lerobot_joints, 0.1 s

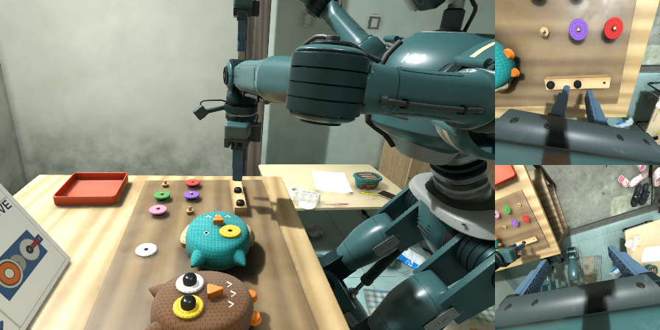R joints 143 44 -121 87 -54 101 -143, 444 -269 333, 0 0 -100, 0 -100 0, 110. L joints 95 20 -97 96 -85 84 -114, 440 29 79, -1 0 -100, -17 -99 1, 30. Torso joints 273. Base. Camera 451 696 364, -4 -93 -37, -100 2 5
{"right_j1.pos": 143.5, "right_j2.pos": 43.5, "right_j3.pos": -121.3, "right_j4.pos": 87.1, "right_j5.pos": -54.2, "right_j6.pos": 101.1, "right_j7.pos": -143.5, "right_grip.pos": 100, "left_j1.pos": 95.5, "left_j2.pos": 19.6, "left_j3.pos": -96.8, "left_j4.pos": 95.6, "left_j5.pos": -84.9, "left_j6.pos": 84.4, "left_j7.pos": -114.4, "left_grip.pos": 27, "t1.pos": 272.6, "forward.pos": 0.0, "left.pos": 0.0, "turn_left.pos": 0.0}

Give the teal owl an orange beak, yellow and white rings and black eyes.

{"right_j1.pos": 143.5, "right_j2.pos": 43.5, "right_j3.pos": -121.3, "right_j4.pos": 87.1, "right_j5.pos": -54.2, "right_j6.pos": 101.1, "right_j7.pos": -143.5, "right_grip.pos": 100, "left_j1.pos": 94.8, "left_j2.pos": 19.5, "left_j3.pos": -97.2, "left_j4.pos": 95.5, "left_j5.pos": -85.6, "left_j6.pos": 83.8, "left_j7.pos": -114.4, "left_grip.pos": 27, "t1.pos": 272.6, "forward.pos": -0.2, "left.pos": 0.1, "turn_left.pos": 0.0}
